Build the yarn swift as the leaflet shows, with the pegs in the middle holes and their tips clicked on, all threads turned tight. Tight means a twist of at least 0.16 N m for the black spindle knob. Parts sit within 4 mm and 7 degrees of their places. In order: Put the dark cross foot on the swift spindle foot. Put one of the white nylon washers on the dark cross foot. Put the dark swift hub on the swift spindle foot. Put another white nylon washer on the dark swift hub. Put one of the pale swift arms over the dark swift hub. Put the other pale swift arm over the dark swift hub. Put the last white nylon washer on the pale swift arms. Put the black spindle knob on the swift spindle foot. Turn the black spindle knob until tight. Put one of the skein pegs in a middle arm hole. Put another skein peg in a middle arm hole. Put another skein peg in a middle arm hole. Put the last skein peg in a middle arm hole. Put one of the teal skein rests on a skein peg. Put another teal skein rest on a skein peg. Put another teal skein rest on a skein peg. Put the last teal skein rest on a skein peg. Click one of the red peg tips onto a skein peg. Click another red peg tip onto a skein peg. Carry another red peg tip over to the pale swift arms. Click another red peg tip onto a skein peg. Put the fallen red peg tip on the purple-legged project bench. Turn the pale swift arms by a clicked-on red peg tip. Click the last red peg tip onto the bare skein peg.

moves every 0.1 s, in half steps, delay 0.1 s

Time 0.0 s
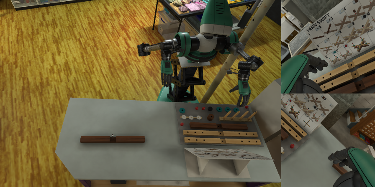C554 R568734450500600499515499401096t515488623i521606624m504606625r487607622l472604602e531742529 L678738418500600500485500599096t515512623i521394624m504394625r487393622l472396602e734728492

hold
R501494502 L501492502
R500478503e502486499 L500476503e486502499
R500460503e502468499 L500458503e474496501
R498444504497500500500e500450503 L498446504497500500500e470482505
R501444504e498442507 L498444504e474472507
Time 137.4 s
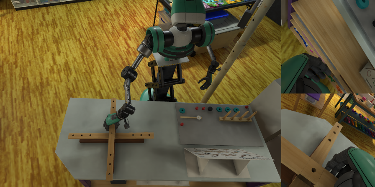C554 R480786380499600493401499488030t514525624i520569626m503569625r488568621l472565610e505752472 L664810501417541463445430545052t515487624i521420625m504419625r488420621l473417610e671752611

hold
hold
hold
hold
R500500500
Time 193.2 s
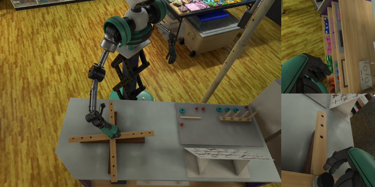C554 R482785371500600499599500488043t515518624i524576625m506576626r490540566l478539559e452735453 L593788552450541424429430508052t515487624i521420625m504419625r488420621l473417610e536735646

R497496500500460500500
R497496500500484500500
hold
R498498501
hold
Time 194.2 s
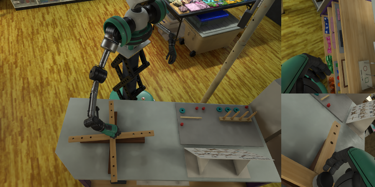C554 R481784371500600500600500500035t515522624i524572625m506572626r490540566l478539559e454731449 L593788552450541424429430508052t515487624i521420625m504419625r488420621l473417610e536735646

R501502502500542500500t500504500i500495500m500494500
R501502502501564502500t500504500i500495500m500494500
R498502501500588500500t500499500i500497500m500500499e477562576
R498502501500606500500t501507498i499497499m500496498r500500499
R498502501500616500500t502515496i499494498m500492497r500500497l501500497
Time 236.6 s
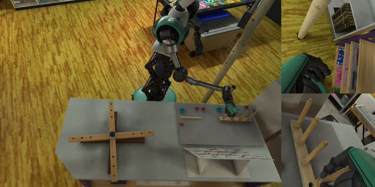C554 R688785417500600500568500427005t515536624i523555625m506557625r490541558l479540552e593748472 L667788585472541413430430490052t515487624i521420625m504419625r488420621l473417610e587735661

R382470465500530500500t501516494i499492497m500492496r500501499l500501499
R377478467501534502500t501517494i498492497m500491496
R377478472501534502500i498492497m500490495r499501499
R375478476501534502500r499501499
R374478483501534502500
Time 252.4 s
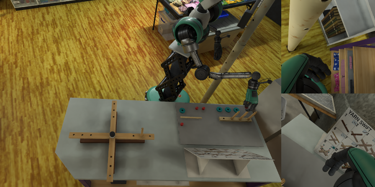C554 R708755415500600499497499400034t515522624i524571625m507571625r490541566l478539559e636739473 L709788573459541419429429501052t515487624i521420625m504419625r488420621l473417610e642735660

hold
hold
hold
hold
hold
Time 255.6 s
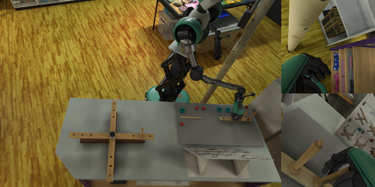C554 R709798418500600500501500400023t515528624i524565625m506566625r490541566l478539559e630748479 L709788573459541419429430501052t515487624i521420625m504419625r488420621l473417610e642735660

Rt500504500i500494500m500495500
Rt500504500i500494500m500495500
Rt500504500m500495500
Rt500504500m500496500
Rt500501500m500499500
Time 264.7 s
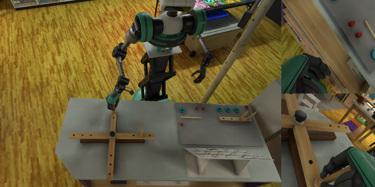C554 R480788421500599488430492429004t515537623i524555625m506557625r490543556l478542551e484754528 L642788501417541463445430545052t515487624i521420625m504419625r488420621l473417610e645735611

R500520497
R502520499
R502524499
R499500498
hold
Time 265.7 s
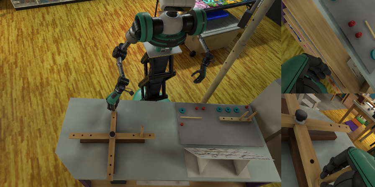C554 R480788421500599489430492429004t515536623i524554625m505557625r490543556l478542551e484754528 L642788501417541463445430545052t515487624i521420625m504419625r488420621l473417610e645735611

R501464504507500499500
R500460500510500499500t501513496i499495498m500492496
R499468496513500499500t500509497i499496498m500493496
R500474494511500501500t500511496i499495498m500492496
R500476494510500499500t500513495i498493497m500491495
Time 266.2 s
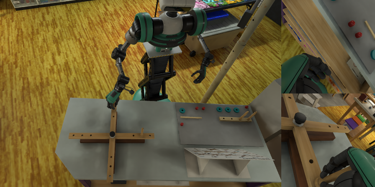C554 R480781420500600496430497429005t515537623i524555625m505557625r490543556l478542551e482754524 L642788500417541463445430545052t515487624i521420625m504419625r488420621l473417610e645735611

R500478500t500515495i498492497m500490495
R498480501503500500500
R500484503m500489495
R500486500t500516494i498491497
hold
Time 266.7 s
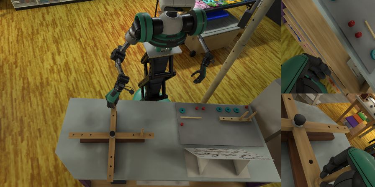C554 R480778420500600500430500429004t515537624i524555625m506557625r490543556l478542551e482753519 L642788500417541463445430545052t515487624i521420625m504419625r488420621l473417610e645735611

hold
Rt500514495i497493497m500490495
Rt500512496i498494498m500491496
R501492502t499510496i498495498m500492496
R501476502t499510497
R501464502497500497500t499509497i498495498m499493496
R501472502497500487500t499508497
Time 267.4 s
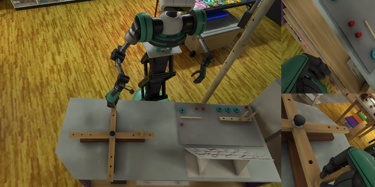C554 R480776420500600500430500429005t515536624i524554625m506557625r490543556l478542551e481753519 L642788500417541463445430545052t515487624i521420625m504419625r488420621l473417610e645735611

R501494504499500477500t500509497i499496498
R500502503499500477500t501510497m500492497
R500506500498500483500t501514496i499495498m500491496
R500506500t501517494i498494498m500490495e500500506
Ri498493498e495498504
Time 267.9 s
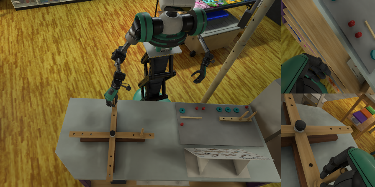C554 R480774420515599498430509429005t515535624i524554625m506557625r490543556l478542551e483754519 L642788500417541463445430545052t515487624i521420625m504419625r488420621l473417610e645735611

hold
Rt501514495i499494498m500491496
Rt500512496i499495498m500492496
R504500502497500503500t500511497i499496499m500492497
R507502505492500509500t500510497m500493497
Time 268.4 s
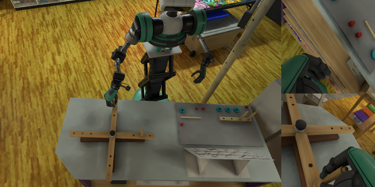C554 R480774420515599497430509429005t515536624i524554625m506557625r490543556l478542551e483754520 L642788500417541463445430545052t515487624i521420625m504419625r488420621l473417610e645735611

R508504506491500514500t500509497i499497499
R508502506491500514500t500507498i499498499m500494498
R505500503494500508500t500505499i499499499m500495498
R501500502t500504499m500496498r500500501l501500501
Rt500504499r500499502l501499502
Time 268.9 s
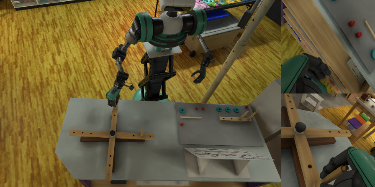C554 R482775421507599491430498429006t515535625i524555625m506557626r490543556l478542551e483754524 L642788500417541463445430545052t515487624i521420625m504419625r488420621l473417610e645735611

Rt500504499r500499503
Rt500505498l500499502
R501500502t501506498m500495498
R501504502t501507498
R503508503498500501500t501510497i499496499m499494497r500501499l501501499
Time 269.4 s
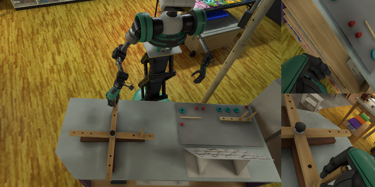C554 R482776421507599491430498429006t515535624i524555625m507557625r490542559l478540553e483754524 L642788500417541463445430545052t515487624i521420625m504419625r488420621l473417610e645735611

R503510503t501513496i499494498m499492496r500501498
R503510500l500501498
R500512500i499495498r500501498
R501514502496500498500
R501514504493500501500
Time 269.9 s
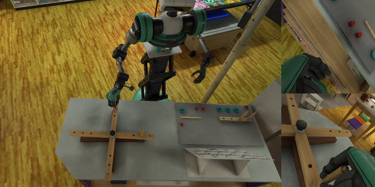C554 R482778422506599490430498429005t515535624i524554625m506557625r490543557l478542552e484755526 L642788500417541463445430545052t515487624i521420625m504419625r488420621l473417610e645735611

R501514504493500501500t501511497m500493497
R500514503493500501500t500507498i499498499m500495498
R500514503492500499500
R500512503
R500510503494502500500
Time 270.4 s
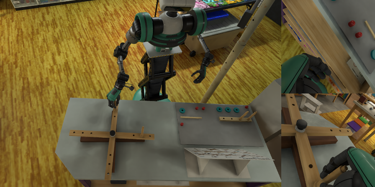C554 R482782422506598483430492429006t515535624i524555625m506557625r490543556l478542551e486755531 L642788500417541463445430545052t515487624i521420625m504419625r488420621l473417610e645735611

R500512503494500500500
R501512502
R500512500t501510497i499496499m500494497
R500516497t501511497m500493497
R500518497t501513496i499495499
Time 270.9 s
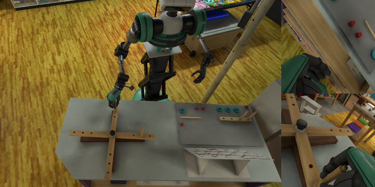C554 R482784423506598480430490429006t515535624i524554625m507556625r490543556l478542551e487756534 L642788501417541463445430545052t515487624i521420625m504419625r488420621l473417610e645735611

R500520497i499495498m499493497
R500520500t501512496
R500520500t501511496i499496498m499494497
R500520500t500510497
R502522499t501513496i499496499m500492497
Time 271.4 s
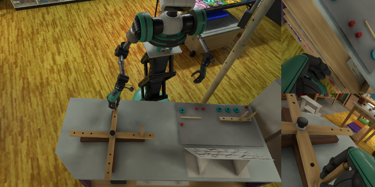C554 R482787422506598480430490429005t515536624i524554625m506557624r490543556l478542551e488756534 L642788501417541463445430545052t515487624i521420625m504419625r488420621l473417610e645735611

R500522497t501517494i498494498m500490496
R500522497t501519493i498493497
R499500498500500500500t501518494i498494498
Rt501517494i499495498m499491496
hold
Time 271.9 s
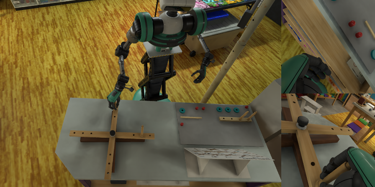C554 R482787422506598480430490429005t515536624i524553625m506557625r490543556l478542551e488756534 L642788501417541463445430545052t515487624i521420625m504419625r488420621l473417610e645735611

hold
hold
hold
R500496497507502499500t500515495i498496498m500492496
R502488496511502501500t500514496i498497499
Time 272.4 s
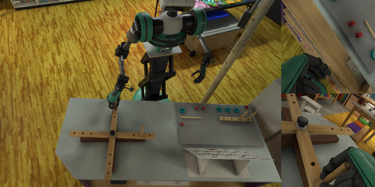C554 R482787422506598480430490429004t515536624i524553625m506557625r490543556l478542551e488756534 L642788501417541463445430545052t515487624i521420625m504419625r488420621l473417610e645735611

R500482494513502499500t500513496m500492497
R500480494511500501500t500508497i499498499m500494497r500500499
R499480496510500499500t500507498m500494498
R502484499510500499500t500506498i500498499m500495498
R504490499t500508498m500494498
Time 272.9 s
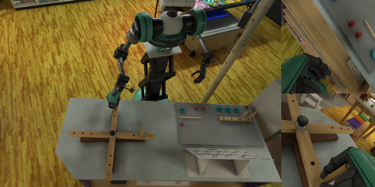C554 R482783421506599490429497429005t515535624i523554625m506557625r490543556l478542551e486756528 L642788500417541463445430545052t515487624i521420625m504419625r488420621l473417610e645735611

R511496498t500509497i500497499m500493497
R524498497
R537498497m500494497
R547498493t499508497
R555498489t498509497
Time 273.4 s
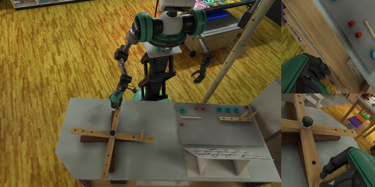C554 R489782421506599492429498429005t516536624i524554625m506557625r490543556l478542551e488757524 L642788500417541463445430545052t515487624i521420625m504419625r488420621l473417610e645735611

R565500483t498511497i498496499m500493497
R570500476t499515495i498494498m500491496e522508465
R573500468e524506455
R572500461t498514495m500492496
R571500451t498512496i499496499m500493497
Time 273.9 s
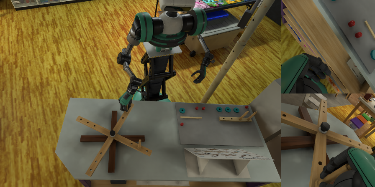C554 R506782414506599492429498430005t516536624i524554625m506557625r490543556l478542551e495759514 L642788500417541463445430545052t515487624i521420625m504419625r488420621l473417610e645735611

R569500445t497510497
R564498436t498509497i499497499m500494497
R558500430t497508497
R550500427t497507498i499498499m500495498
R542500426t497506498i500499499m500496498r500500501
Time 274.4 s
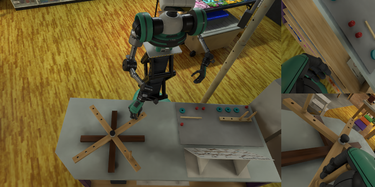C554 R523782398506600492429499430005t515535624i524554625m506557625r490543556l478542551e507758497 L642788500417541463445430545052t515487624i521420625m504419625r488420621l473417610e645735611

R532498427t497507498m500495498
R523500429
R516500433t498510497i499497499m500494497
R511500440t500511497i498496499r500500499
R506498449
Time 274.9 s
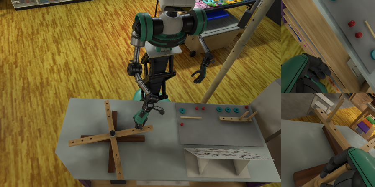C554 R529783381506600493429499429006t514535624i524555625m506556625r490543557l478542551e516751482 L642788500417541463445430545052t515487624i521420625m504419625r488420621l473417610e645735611

R501500459t500510497
R499500472t499509497m500495498
R500500482t499506498i500496499m500496499
R499498490t499505498i500497499m500497499r500500501l501500501
Rt499504499r500499502l501499502
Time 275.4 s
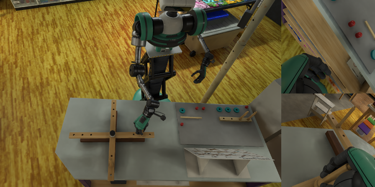C554 R529783374506599492429499429006t514535624i524555626m506556625r490543556l478542551e518747477 L642788500417541463445430545052t515487624i521420625m504419625r488420621l473417610e645735611

Ri499498500m500498499r500499503
Rl501499502
Rt500504499i499499499m500499499l500500501
Rt500501499i500499499m500499499r500500499l500500499
Rt500499500i500500499m500501500
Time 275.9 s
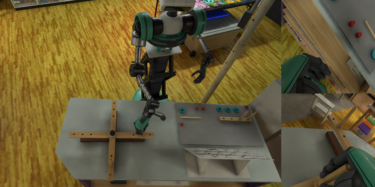C554 R529782374506599492429499429007t514534625i524556626m506557625r490542559l478541553e518747477 L642788500417541463445430545052t515487624i521420625m504419625r488420621l473417610e645735611

R498498501t500498500i500501500m500501500
Rt500498500i500502500m500502500
R500496500t500498500i500503500m500503500
R500490500t500495500i500507500m500506500r500500501l500500501
R500468500t500490500i500512500m500511500r500500503l500500503
R500442500t501491500i500512500m500511500r500500504l500499503e492490488
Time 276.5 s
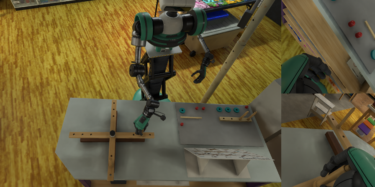C554 R529781374506599492429499429017t514529625i524561626m507562625r490542558l478540553e518746477 L642788500417541463445430545052t515487624i521420625m504419625r488420621l473417610e645735611

R500412500r500500504e491482481
R501396502501498502500t501498500r500500503l500500502
R511392501501494502500l501500502
R523406501503488503500r500500502
R554452503505472506500l500500502
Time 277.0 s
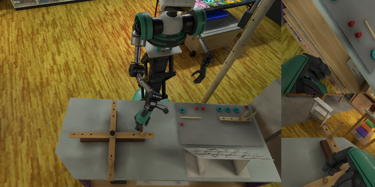C554 R530758374506600492431498428035t515522625i524571626m507571625r490542563l478540557e518741471 L642788500417541463445430545052t515487624i521420625m504419625r488420621l473417610e645735611

R581502504509458511500l500500502
R583546504509456511500r500499501
R564564503507466508500
R537564502504480502500r500499501
R514548501r500499501
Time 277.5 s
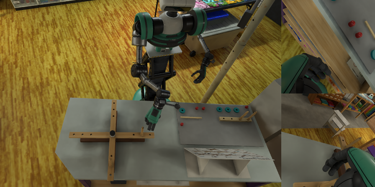C554 R547763375499600499456499410035t515522625i524571626m507571625r490541565l478540559e522742472 L642788500417541463445430545052t515487624i521420625m504419625r488420621l473417610e645735611

R501526502500498500500
R498510501
hold
hold
hold
B501504506
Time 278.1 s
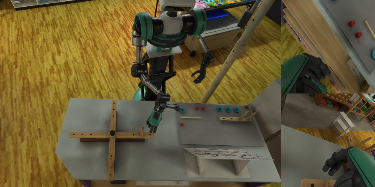C554 R548768376499600500458499409035t515522625i524571626m507571625r490540566l478540559e522743473 L642788500417541463445430545052t515487624i521420625m504419625r488420621l473417610e645735611

B504511517
B506520531
B508528544
B510536555
B512542564
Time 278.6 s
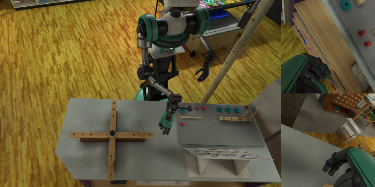C554 R579768374500600500469500405035t515522625i524571626m507571625r490540566l478540559e542743467 L657788509422541454440430538052t515487624i521420625m504419625r488420621l473417610e648735619

B512547572
B512550577
B513552581
B513553581
B513552580
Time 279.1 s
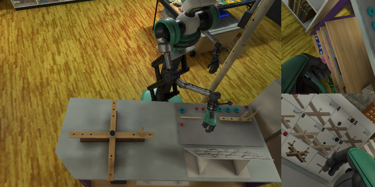C554 R651768384500600500496500400035t515522625i524571626m507571625r490540566l478540559e590743464 L690788536437541434432430521052t515487624i521420625m504419625r488420621l473417610e651735639

B513550576
B512546571
B511541563
B509534554
B508527542
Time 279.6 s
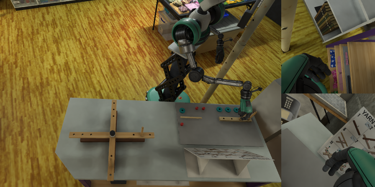C554 R710768410499600499520499402035t515522625i524571626m507571625r490540566l478540559e631743473 L712789566454541421429429504052t515487624i521420625m504419625r488420621l473417610e649735657

B505519530
B503510516
hold
hold
hold
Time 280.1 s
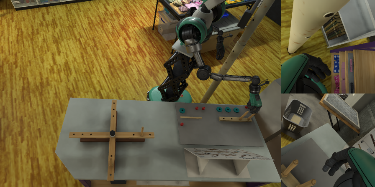C554 R722768418500600499525499403035t515522625i524571626m507571625r490540566l478540559e641743476 L715788574459541418429430500052t515487624i521420625m504419625r488420621l473417610e648735661

hold
hold
hold
hold
hold
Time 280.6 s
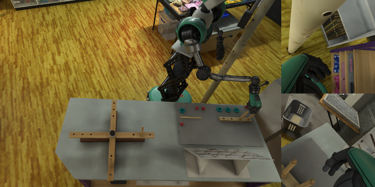C554 R722768417500600499525499403035t515522625i524571626m507571625r490540566l478540559e640743476 L715788574459541418429430500052t515487624i521420625m504419625r488420621l473417610e648735661

hold
R506524500t500501500i500499500m500499500e492498491
R512550505500498500500e492498491
R514578507
R512590505502498499500t500501500
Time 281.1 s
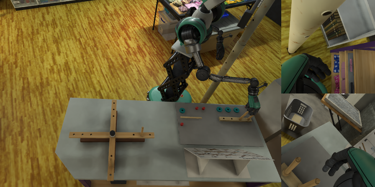C554 R724776418500600499526499403033t515523625i524570626m506570625r490540566l478540559e639743475 L715788574459541418429430500052t515487624i521420625m504419625r488420621l473417610e648735661

R507598502
R503592500e498506504
R498572501e495500494
R497546500e496498493
R500522500
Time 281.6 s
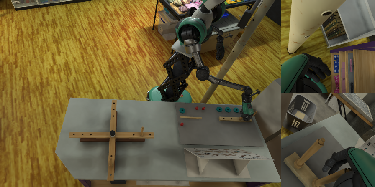C554 R725797418500600500527500404032t515523625i524570626m506570625r490540566l478540559e639744476 L715788573459541418429430500052t515487624i521420625m504419625r488420621l473417610e648735661

R500508500
hold
hold
R500498500t500506500i500494500m500495500
hold
R500498500i500494500m500495500
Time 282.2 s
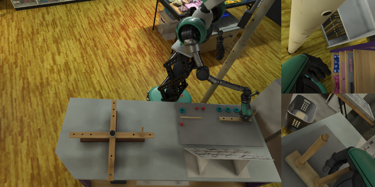C554 R725798418500600500527500404030t515524625i524569626m507569625r490540566l478540559e639744476 L715788573459541418429430500052t515487624i521420625m504419625r488420621l473417610e648735661

Rt500505500i499494500m500495500
Rt500504500i500494500m500495500
Rt500504500i500494500m500495500
Rt500505500i500495500m500495500
Rt499505500m500495500
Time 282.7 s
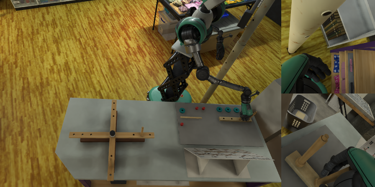C554 R725798418500600500527500404012t516533625i524559626m506560625r490540566l478540559e639744476 L715788573459541418429430500052t515487624i521420625m504419625r488420621l473417610e648735661

Rt500505498i499497499m500498499
Rt501512496i499493498m499495498r500500498l501500498
Rt502517493i498491496m499493496r500500497
Rt502517493m499492496l501500497
Rt501511496i499494497m500494497r500500497
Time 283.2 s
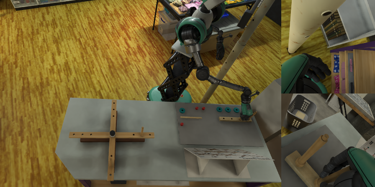C554 R725798418500600500527500404005t515537624i524555625m506558625r490540564l479540557e639744476 L715788573459541418429430500052t515487624i521420625m504419625r488420621l473417610e648735661

Ri499495498r500500497l500500498
Rr500500497l500500498
Rr500500497l500500498
R500496500
R500486500r500501497l500501498
